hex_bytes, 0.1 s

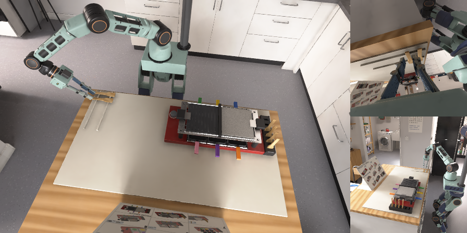R -426 837 720, 70 71 -9, 12 0 99, 24. Base. Camera 892, 3 82 57, 100 -4 0

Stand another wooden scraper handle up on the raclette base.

834801836800800800D37800800800
